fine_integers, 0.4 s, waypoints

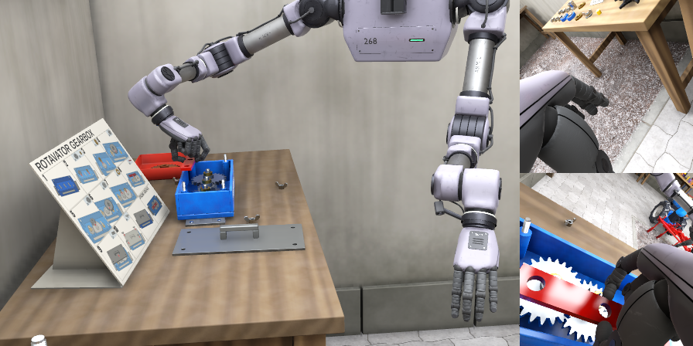R 342 -504 933, 0 -1 -100, -20 98 -1, 12, tips 15 27 108, 22 64 110, 5 45 63, -12 43 56, -28 40 51. L 595 243 780, 0 0 -100, -100 0 0, 96, tips 15 12 123, 26 -105 124, 5 -106 125, -16 -106 122, -40 -102 103. Base. Camera 1688 321 1369, -87 -40 -29, -40 91 -5
34178,-50396,93251,3080,-31253,132,1216,1475,2732,10837,2246,6436,10953,500,4459,6250,-1180,4308,5553,-2760,3951,5126,59541,24280,77991,-22199,22216,0,9600,1502,1197,12309,2592,-10542,12444,500,-10618,12530,-1612,-10633,12168,-3972,-10201,10319,0,0,0

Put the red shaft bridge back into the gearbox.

34217,-45791,90881,3573,-31221,-16,0,1736,4266,10222,2148,4854,10056,500,4464,6247,-1161,4318,5555,-2739,3958,5119,59547,24303,77994,-22199,22216,-8,9600,1500,1194,12310,2592,-10540,12445,500,-10616,12531,-1612,-10633,12168,-3972,-10201,10319,-7,22,-3
